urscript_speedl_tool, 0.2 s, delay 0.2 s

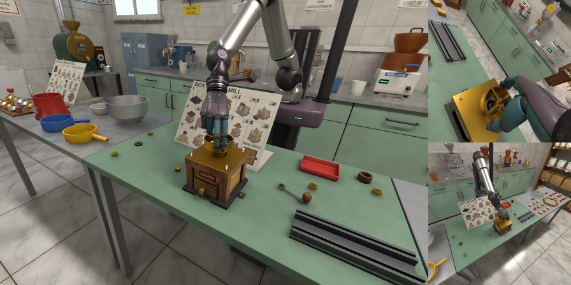R 26 250 521, -1 100 -1, -3 -1 -100, 78, tips 15 1 124, 25 93 125, 6 95 125, -10 41 59, -21 37 56. Base. Camera 419, 2 45 89, 100 -4 0

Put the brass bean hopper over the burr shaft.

speedl(in_tool([0.000, 0.000, 0.000, 0.00, 0.00, 0.00]), a=5)
rq_move(0)
set_thumb([0.000, -0.046, -0.006])
set_index([-0.004, 0.037, 0.000])
set_middle([0.002, 0.043, 0.000])
set_ring([0.001, 0.000, 0.008])
set_little([-0.005, 0.005, 0.004])
set_base([0.000, 0.000, 0.00])
